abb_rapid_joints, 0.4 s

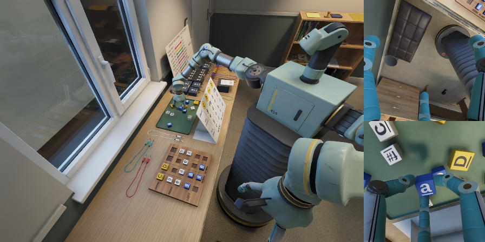R joints 58 95 -103 81 -92 54 -14, 224 -676 882, 0 0 -100, -95 32 0, 32, tips 0 -25 146, 21 12 146, -20 12 147. L joints 126 25 -107 62 -109 131 -102, 560 208 1351, 0 0 -100, 0 -100 0, 142, tips 0 82 147, 71 -41 147, -71 -41 147. Torso joints 490. Base. Camera 776 196 1820, -37 -58 -73, -81 59 -6
T_ROB_R: MoveAbsJ [58.0,94.5,-103.3,81.4,-92.3,53.5,-13.8], vmax, fine, tool0;
T_ROB_R: g_MoveTo 31.9;
T_ROB_R: Set_thumb [0.0,-24.7,146.4];
T_ROB_R: Set_index [20.8,12.1,146.5];
T_ROB_R: Set_middle [-20.0,11.7,146.6];
T_ROB_L: MoveAbsJ [125.5,25.0,-107.0,62.0,-109.0,131.1,-101.9], vmax, fine, tool0;
T_ROB_L: g_MoveTo 142.1;
T_ROB_L: Set_thumb [0.0,82.0,146.6];
T_ROB_L: Set_index [71.1,-41.1,146.5];
T_ROB_L: Set_middle [-71.1,-41.1,146.5];
Set_torso [490.2];
Set_base [0.0,0.0,0.0];

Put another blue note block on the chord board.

T_ROB_R: MoveAbsJ [59.3,87.4,-96.4,96.3,-113.3,62.5,10.5], vmax, fine, tool0;
T_ROB_R: g_MoveTo 17.0;
T_ROB_R: Set_thumb [0.0,-19.8,144.7];
T_ROB_R: Set_index [14.4,8.6,144.1];
T_ROB_R: Set_middle [-13.9,7.7,144.0];
T_ROB_L: MoveAbsJ [125.6,25.1,-106.9,62.2,-109.0,131.1,-101.8], vmax, fine, tool0;
Set_base [0.0,0.1,0.0];
